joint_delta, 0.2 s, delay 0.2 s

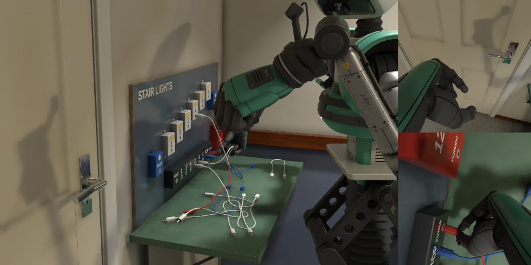R joints 84 95 -122 83 -80 24 -68, 384 -608 879, 71 40 -58, -20 -68 -71, 0, tips 13 36 124, 16 54 126, 6 44 69, -10 41 61, -21 40 55. L joints -4 49 58 121 85 -101 33, 334 423 1219, 15 -56 -81, -96 -27 1, 14, tips 15 -26 124, 15 -67 125, 6 -43 74, -10 -41 66, -21 -39 60. Torso joints 356. Base. Camera 342 1215 1389, 7 -97 -23, -100 -7 1

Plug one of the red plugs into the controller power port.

R502479504487504496507501t504512496i503485495m500500499r500501498l500501499 L501503495497498504500501t500499500i500500500m500500500r500500500l500500499 B500500500
